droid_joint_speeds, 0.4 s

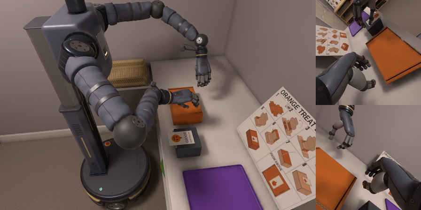R joints 62 55 -103 126 -19 -62 99, 503 -145 959, 50 11 -86, 84 19 51, 20, tips 15 30 124, 21 65 125, 4 65 125, -12 67 122, -27 69 109. L joints 89 21 -113 68 -55 48 121, 592 61 945, 1 13 -99, -2 99 13, 42, tips 15 -18 124, 21 -75 126, 4 -75 125, -12 -77 122, -27 -79 109. Torso joints 780. Base. Camera 316 -847 1602, 3 74 -67, 100 -7 -3

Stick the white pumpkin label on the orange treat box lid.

[-0.53, 0.25, -0.12, 0.06, -1.08, -0.45, 0.51, 0.75, 0.000, 0.000, 0.000, 0.000, 0.000, 0.000, 0.000, 0.002, 0.000, 0.000, 0.000, 0.000, 0.000, 0.000, 0.000, 0.07, 0.08, -0.04, 0.09, -0.03, 0.06, 0.02, 0.59, 0.000, -0.001, 0.000, 0.000, 0.001, -0.001, 0.001, 0.002, 0.000, 0.000, 0.000, 0.000, 0.000, 0.000, 0.000, 0.004, 0.000, 0.000, 0.000]
